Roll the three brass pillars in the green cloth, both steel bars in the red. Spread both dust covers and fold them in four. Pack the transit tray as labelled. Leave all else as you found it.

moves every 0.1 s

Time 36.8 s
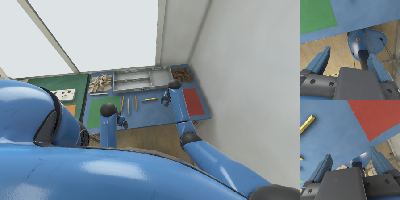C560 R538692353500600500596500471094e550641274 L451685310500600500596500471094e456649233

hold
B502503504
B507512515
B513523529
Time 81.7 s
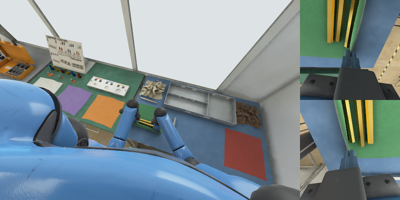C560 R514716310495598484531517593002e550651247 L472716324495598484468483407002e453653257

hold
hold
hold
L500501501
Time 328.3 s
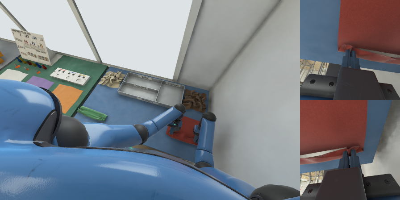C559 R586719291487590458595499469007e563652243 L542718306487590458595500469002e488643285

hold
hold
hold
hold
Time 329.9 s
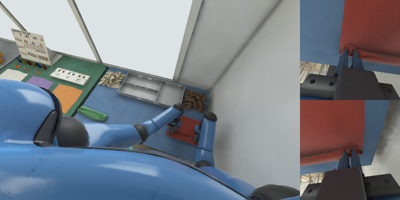C560 R588720292487591460595500470016e564652244 L541719308487590459595499469021e487644285

R504500499500500500523 L496500502500500500518
R503500499 L497500501
R502500500 L498500501
R501500500
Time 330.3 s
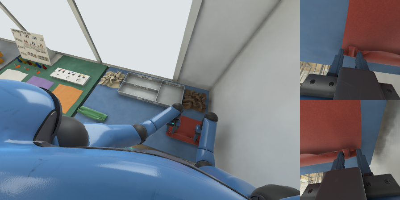C560 R589720292487591460595500469032e564652244 L540720308487590459595499469032e486644285

hold
hold
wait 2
L501500500
hold
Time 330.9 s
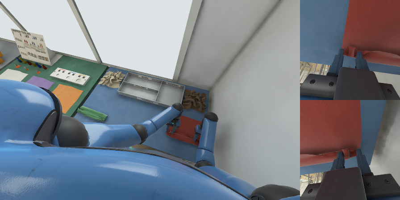C560 R589720292487591460595500470032e564652244 L540720308487590459595500469032e486644285

hold
hold
hold
hold
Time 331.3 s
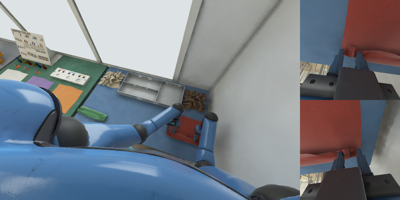C560 R589720292487591460595500470032e564652244 L540720308487590459595500469032e487644285

R501500502 L500499501501500500500
R501499504501500499500 L501499504
R502499508503500499500 L503499508503500499500
R504499512504500499500 L504499513505500499500
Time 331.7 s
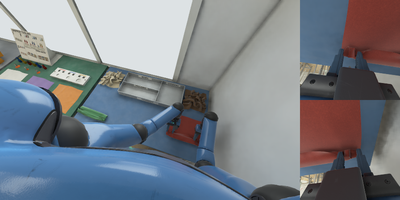C560 R589720294488591461595500470032e564652245 L541719310488592462595500469032e487644286

R506498517506500498500 L505498517506500498500
R507497520509500497500 L507497521508500497500
R508496524511500496500 L508496524511500497500
R509495525512500496500 L508495526512500496500
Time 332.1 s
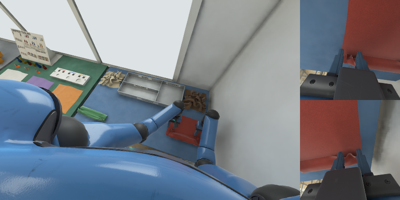C560 R593719303492596473595500470032e565651246 L543718319491596473595500469032e487643287

R509494526513500496500 L508494527513500495500
R509494526514500496500 L509494527514500495500
R508494522512500496500 L508495524512500496500
R506495518510500496500 L506495520510500497500
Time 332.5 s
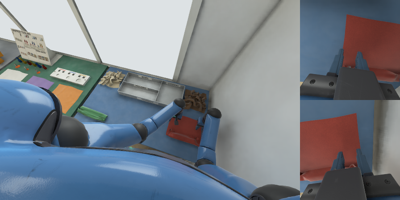C560 R596716314497600492595500470032e565652246 L547716331498600492595499469032e487643286

R504497513508500497500 L504496514507500498500
R503498508505500499500 L503498507505500499500
L502499504
hold
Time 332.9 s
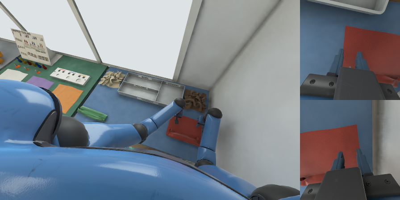C560 R598715318500600500595500469032e565652245 L549715335500600500595500469032e487644286

hold
hold
R502500506 L501501505
R504501513 L504502512
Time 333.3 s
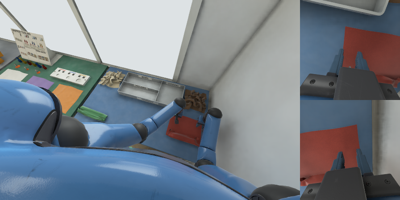C559 R598715319500600500595500469032e565651246 L549715336500600500595500469032e487643287

R507503522 L508503522
R509505528 L510504528
R508504526 L509503525
R505502517 L506502517
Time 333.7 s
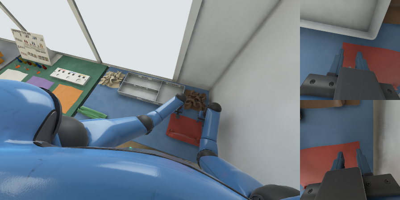C560 R601717329500600499595500470032e569648256 L552717346500600499595500469032e494636295

R503500507 L502500508
hold
R499498499
L500499499
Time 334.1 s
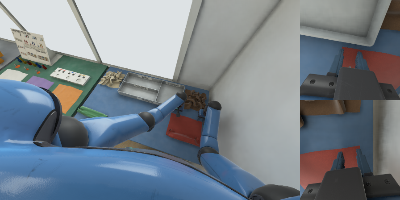C559 R602717331500600500595500469032e571647259 L553717348500600500595500469032e496634298

hold
R501502501 L501502501
R502505502 L501505501
R502508502 L501508502
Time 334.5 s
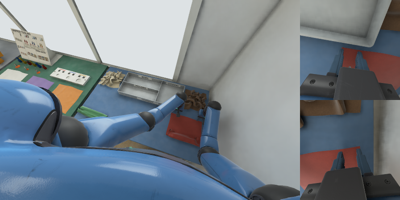C560 R602718331500600500595500470032e571647259 L553718348500600500595500469032e497634298

R502510503 L500510502
R503511503 L501511503
R503511503 L501511502
R502508503 L501508502
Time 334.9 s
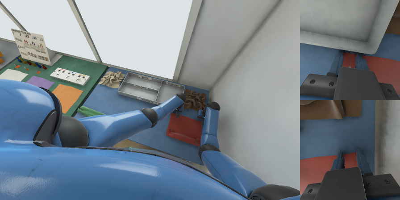C559 R604723333500600500595500469032e572646262 L554723350500600500595500469032e500629302

R501505502 L500505501
L500502501
hold
R500500499
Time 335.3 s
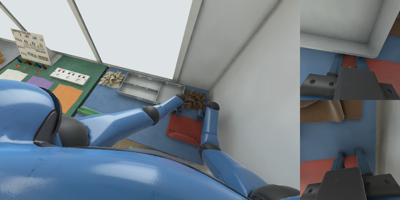C560 R604724333500600500595500469032e572646263 L554724350500600500595500469032e501628303

hold
hold
hold
L500499500
R500499500e499506498 Le495512495
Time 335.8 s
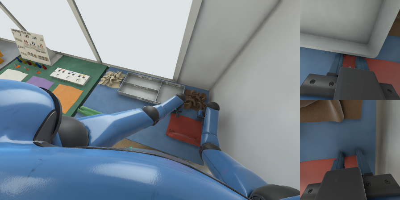C560 R604724333500600500595500469032e572645263 L554724350500600500595500469032e501628303

Re498512497 Le492521493
Re498516496 Le491525492
Re498517497 Le492524493
Re499516498 Le494522494
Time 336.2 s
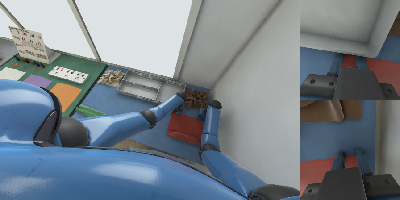C560 R604718333500600500595500469032e572645261 L554717350500600500595500469032e498631300

R500500500e499514498 Le495518496
Re499510499 L500500500
hold
hold
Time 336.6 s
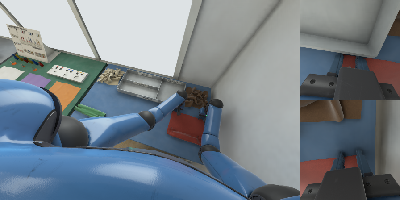C560 R604714333500600500595500469032e572647261 L554714350500600500595500469032e496633298

hold
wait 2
R500501500 L500501499
R500502500 L500502499
R500503500 L500502500
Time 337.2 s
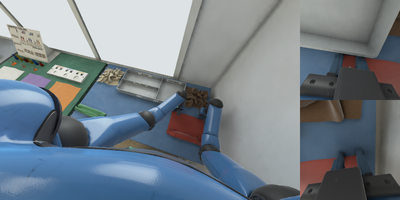C559 R604715333500600500595500469032e572646261 L554715350500600500595500469032e497633299

R500504500 L500502500
L500503500
R500503500
hold
R500503500500500500496 L500503500500500500496
R499503500
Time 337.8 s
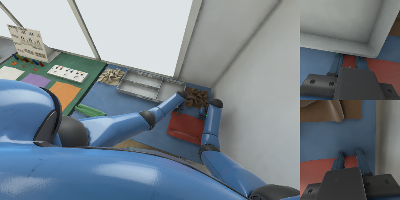C559 R604715334500600500595500469032e572646262 L554715350500600500595500469032e497633299

R498503501500500500491 L501503499500500500492
R497503501 L502503499
R498504501500500500492 L503503499500500500492
R498504500
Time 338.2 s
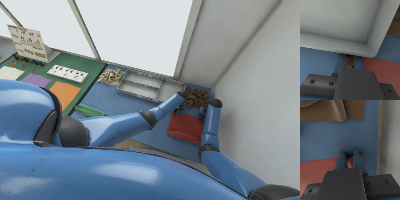C559 R603715334500600500595500470020e572646262 L555715350500600500595500469020e498633299

R498503500500501500496 L502503500500500500496
R498503500 L502504499
R498504500500500500496 L502503499500500500496
R498504501 L502503499
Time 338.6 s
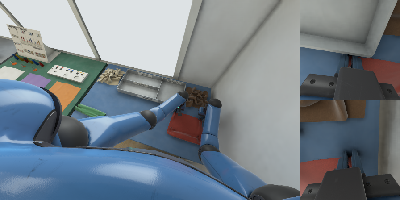C559 R602715334500600500595500469012e571646261 L556715350500600500595500469012e498632299

R498503500500500500494 L502503499500500500494
R496503501500500500494 L503504499500500500494
R495503501499500500495 L504504498
L504503498
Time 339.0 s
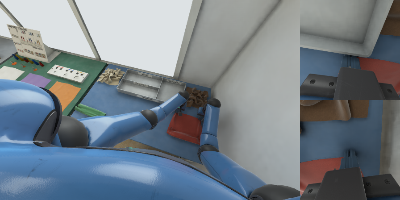C559 R601715335500600500595500469002e571646262 L557715349500600500595500469003e500631300

R498504500500500500500
hold
hold
R500504500
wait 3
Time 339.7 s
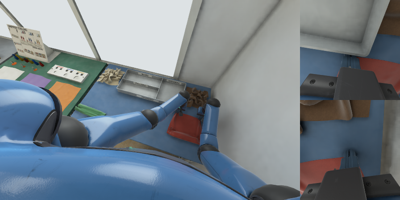C559 R601715335500600500595500469002e571646262 L558715349500600500595500469003e500631300

R499501499501500500500 L500500499
R499497498 L499496497501500499500
R499490496502500499500 L499489496503500499495
R498483493504500499500 L497483493503500499500
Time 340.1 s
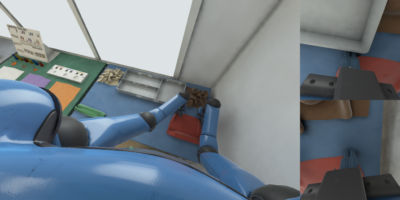C560 R600713333501600502595500469002e569648258 L557712347501600502595500469002e497634296

R496480488504501499500 L496481488503500499500
R494481485503501499500 L494482484503500499500
R493483482502500499500 L493482481503500499500
R493484479502500499500 L493483479503500500500
